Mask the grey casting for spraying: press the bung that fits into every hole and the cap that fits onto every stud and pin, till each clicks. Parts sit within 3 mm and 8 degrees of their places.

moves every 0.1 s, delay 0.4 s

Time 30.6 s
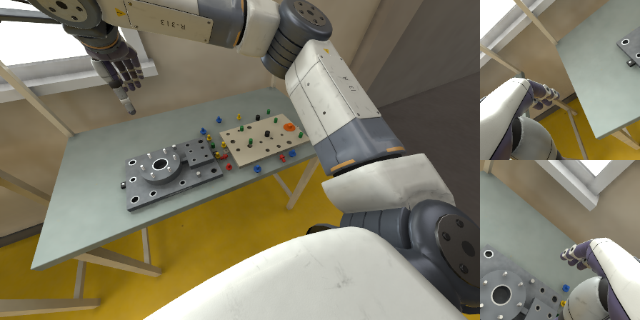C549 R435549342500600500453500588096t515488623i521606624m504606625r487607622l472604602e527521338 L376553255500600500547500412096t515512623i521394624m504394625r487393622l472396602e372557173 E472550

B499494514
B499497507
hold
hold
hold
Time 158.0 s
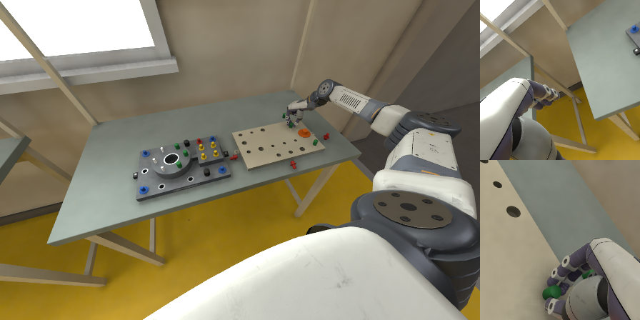C549 R566624414500600500426500567010t515530625i524556626m506553626r490540566l479539560e608564323 L376553255500600500547500412096t515512623i521394624m504394625r487393622l472396602e374557171 E472550

R499497500r500500497l500500498
R498491499r500500497l500500498
R493483497
R484476494r500501498l500501498
R471474490
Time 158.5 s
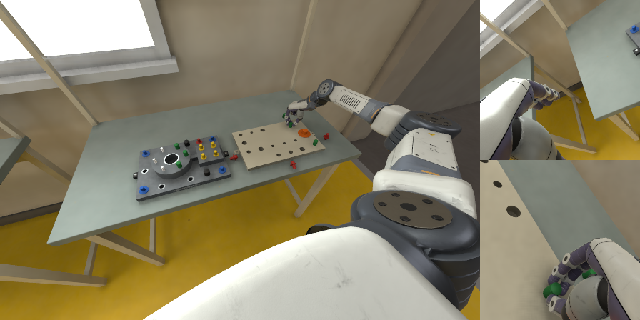C549 R566624414500600500426500567007t515534624i524558626m506553624r490540561l479540555e608564323 L376553255500600500547500412096t515512623i521394624m504394625r487393622l472396602e374557171 E472550

R458477485
R449483482m500496498r499501499l500501499
R444488480
R444492480e490498510
R444494480i497488496r500501499l500501499e487499512
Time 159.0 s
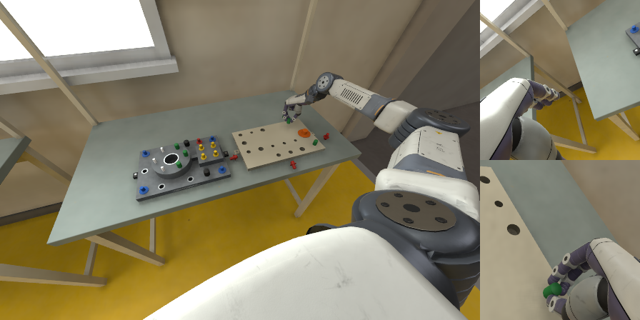C549 R560615412500600500426500567007t515534624i524558626m506553624r491541558l479540552e609561322 L376553255500600500547500412096t515512623i521394624m504394625r487393622l472396602e374557171 E472550

R444494480
R443495479
R444496480
R444497480
R443497480
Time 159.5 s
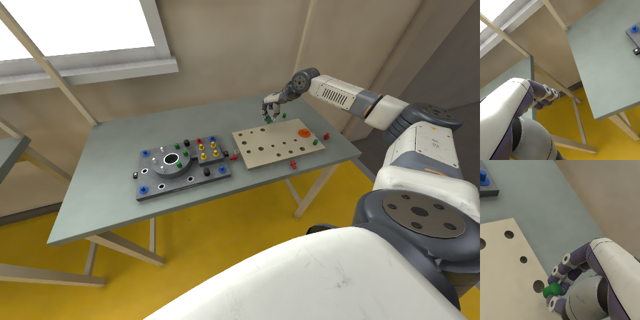C549 R533609402500600500426500567007t515534624i524558626m506553624r490542556l478542551e605560325 L376552255500600500547500412096t515512623i521394624m504394625r487393622l472396602e374556171 E472550

R444497480
R444497480
R445497480e462503517
R444497480e459501516
R443497480
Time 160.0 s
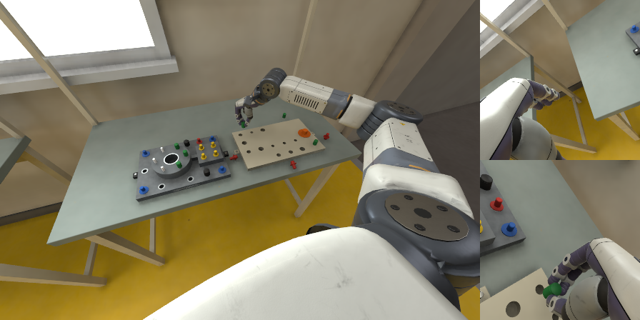C549 R504607392500600500426500567007t515534624i524558626m506553624r490542556l478542551e593564334 L376552255500600500547500412096t515512623i521394624m504394625r487393622l472396602e374556171 E472550

R443497480i498488495m500497499r500501500
R444497480
R445497480
R444497480e448497505
R443497480
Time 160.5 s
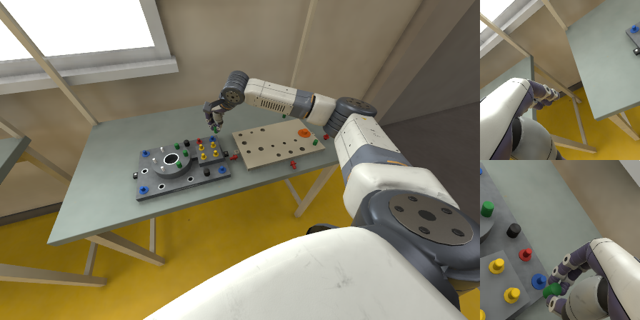C549 R475605382500600500426500567007t515534624i524558626m506553624r490542556l478542551e572566342 L376553255500600500547500412096t515512623i521394624m504394625r487393622l472396602e374557171 E472550

R444496480
R448497481
R455498483
R466500488
R478503492
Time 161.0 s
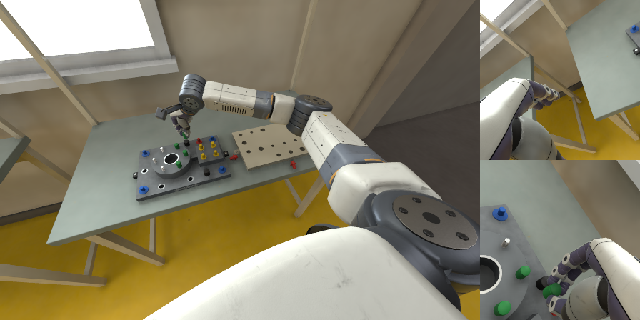C549 R446604372500600500426500567007t515534624i525557626m507553625r490543556l478542551e546566346 L376552255500600500547500412096t515512623i521394624m504394625r487393622l472396602e374556171 E472550

R489504496
R496503498
hold
R500500500
hold
